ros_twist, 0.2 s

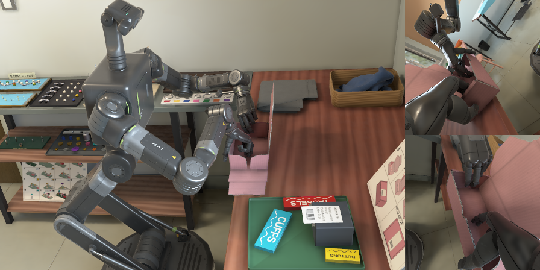R 400 33 28, -15 -15 -98, 74 64 -21, 90, tips 15 -3 125, 24 101 125, 6 101 125, -10 40 66, -21 39 59. L 442 208 39, 34 -17 -93, 5 99 -16, 6, tips 15 -39 122, 23 -60 124, 5 -59 124, -10 -42 58, -21 -41 53. Base. Camera 616 -1488 1083, -18 83 -52, 98 15 -10

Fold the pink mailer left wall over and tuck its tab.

right_twist: {linear: {x: 0.000, y: 0.000, z: 0.000}, angular: {x: 0.00, y: 0.00, z: 0.00}}
right_gripper: {position: 0.092}
right_thumb: {thumb_x: 0.000, thumb_y: 0.000, thumb_z: 0.000}
right_index: {index_x: 0.000, index_y: 0.000, index_z: 0.000}
right_middle: {middle_x: 0.000, middle_y: 0.000, middle_z: 0.000}
right_ring: {ring_x: 0.000, ring_y: 0.000, ring_z: 0.000}
right_little: {little_x: 0.000, little_y: 0.000, little_z: 0.000}
left_twist: {linear: {x: 0.000, y: 0.001, z: 0.003}, angular: {x: 0.00, y: 0.00, z: 0.00}}
left_gripper: {position: 0.001}
left_thumb: {thumb_x: 0.000, thumb_y: -0.026, thumb_z: -0.011}
left_index: {index_x: 0.002, index_y: 0.008, index_z: -0.001}
left_middle: {middle_x: 0.001, middle_y: 0.017, middle_z: -0.001}
left_ring: {ring_x: -0.005, ring_y: -0.006, ring_z: -0.006}
left_little: {little_x: 0.000, little_y: 0.000, little_z: 0.000}
cmd_vel: {linear: {x: 0.000, y: 0.000}, angular: {z: 0.00}}
